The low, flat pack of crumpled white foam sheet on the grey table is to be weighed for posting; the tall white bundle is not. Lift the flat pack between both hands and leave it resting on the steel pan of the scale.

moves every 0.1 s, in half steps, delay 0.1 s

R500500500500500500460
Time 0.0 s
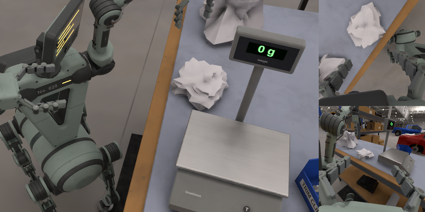C547 R449666419589516542540514409116e368734370 L544669509500600500419500441116e473648486

R508502501502500502460 L506504501
R519502505504502501460 L518510501500496498500
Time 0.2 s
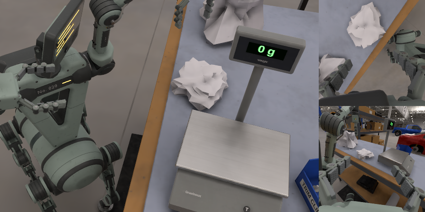C547 R449667419589516542540514409116e368734370 L544669509500600500419500441116e473648486

R534504508507502505500 L535516502497494496500
R549506511509504506460 L543522502497492494500
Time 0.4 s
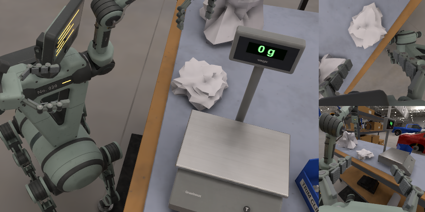C547 R453667420589517542539517409101e370733370 L548671510502600499420501439116e475648486

R564510515514506508460 L551530501497488492500
R577514519518508511460 L557536498497484492500
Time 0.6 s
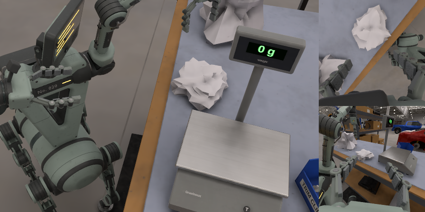C547 R458668421590517541537521410080e372733370 L552673510503600498422502437116e477648486

R587516521521508513460 L554542496496482491500e521508494
R594518524521510513468 L550546495494482489500
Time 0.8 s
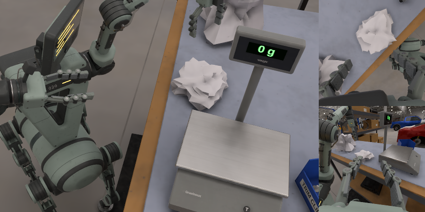C547 R467669423590519539533530410051e376731369 L558677509506600497427503432116e480650485

R594520526523510512500 L541546493494482489500
R594522526523510512500 L533546490494482489500
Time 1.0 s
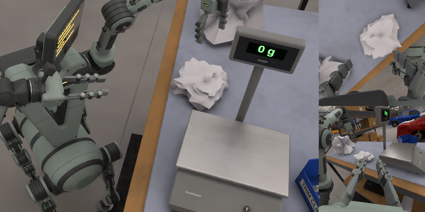C547 R480672427590520538527540413026e385727370 L565684509511599495433504426116e483651483

R594524528523510512500 L524546487494482489500
R594524528525512512500e570496516 L518546487492482489500
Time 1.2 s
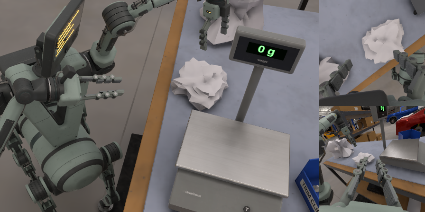C547 R490675430591522536522549416026e392726371 L568689507516599494439505421116e482653480

R595528530525512512500e571496520 L512546488492480489500e481508475
R595530530525512512500e567494522 L506548487492480489500
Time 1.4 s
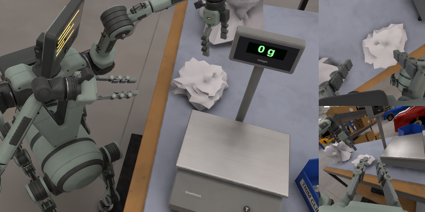C547 R498677432591523535517556419026e397726373 L569693506519598492443504418116e482654479

R589528529525512512500 L500546488492482489500
R582528528525512512500 L498542490490482490500
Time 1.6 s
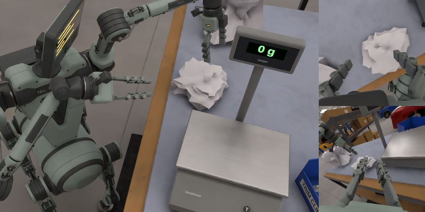C547 R508680435591524533511563423026e404725375 L569698505524597491450504414116e480654476

R574526525522512510500 L499536492490482492500
R561522521519510507500 L499532494493486493500
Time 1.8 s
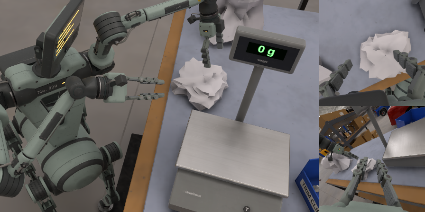C547 R519684439592526531503572430026e414724379 L569704504529595488458502409116e476656472

R546518516515508505500 L499526496495490495500
R534514510511506504500 L500518498495492497500
